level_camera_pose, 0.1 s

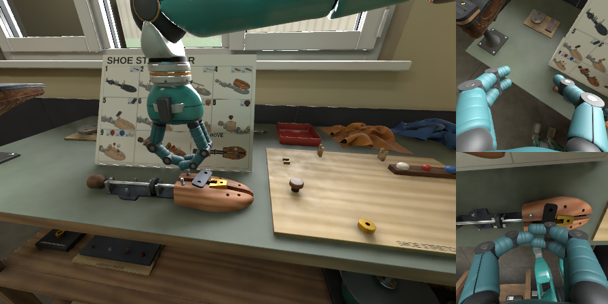R -83 179 285, 1 100 -1, 99 -1 -10, 0, tips 0 -6 129, 12 3 130, -12 3 130. L -395 -6 263, -23 79 58, 93 0 37, 69, tips 0 44 145, 12 -43 147, -12 -43 147. Base. Head -7 28. Camera 253, 0 46 89, 100 0 0
R479545321501600499599499490000t500500500i500500500m500500500 L401498316477579558593500537069t500500500i500500500m500500500 B500500500 E500500

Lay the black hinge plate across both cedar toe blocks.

R479545321501600499600499491000t500501500i500498500m500499499 L401498316477579558593500537070
